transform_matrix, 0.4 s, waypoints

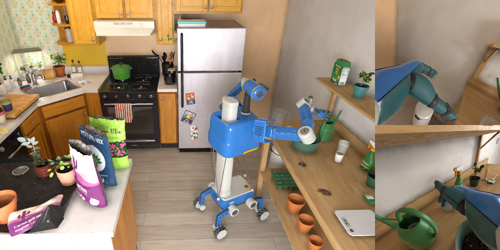R 525 -355 210, 74 13 -66, 13 -99 -6, 0, tips 64 95 79, 23 80 105, 5 84 111. L 455 227 236, 44 -73 -53, -87 -48 -6, 96, tips 15 12 123, 21 -106 124, 4 -106 125. Base. Camera -1229 -1535 1150, 39 79 -48, 90 -44 0
right matrix: 0.662 0.128 0.739 0.525 0.041 -0.990 0.135 -0.355 0.749 -0.059 -0.660 0.210; gripper: 0.000; thumb: 0.064 0.095 0.079; index: 0.023 0.080 0.105; middle: 0.005 0.084 0.111
left matrix: 0.209 -0.874 0.438 0.455 -0.487 -0.482 -0.729 0.227 0.848 -0.060 -0.526 0.236; gripper: 0.096; thumb: 0.015 0.012 0.123; index: 0.021 -0.106 0.124; middle: 0.004 -0.106 0.125
base: 0.000 0.000 0.000

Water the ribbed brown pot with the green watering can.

right matrix: 0.708 0.110 0.697 0.538 0.080 -0.994 0.075 -0.353 0.701 0.002 -0.713 0.211; thumb: 0.063 0.096 0.080; middle: 0.005 0.085 0.112
left matrix: 0.209 -0.874 0.438 0.455 -0.486 -0.481 -0.729 0.227 0.848 -0.061 -0.526 0.236
